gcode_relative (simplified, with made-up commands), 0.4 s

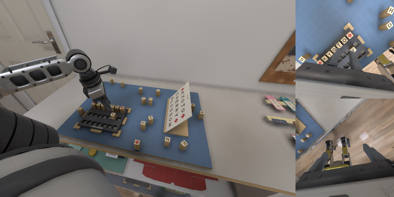R 290 -170 264, 0 0 -100, 0 -100 0, 110. L 294 411 86, 18 -10 -98, -50 -86 0, 30. Base. Head 37 40. Camera 108 51 431, 61 46 -65, 60 -80 0

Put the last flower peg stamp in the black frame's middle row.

T2 G91 G1 X-13.2 Y-97.9 Z0.1 A4.9 B9.7 C29.7 S29.9
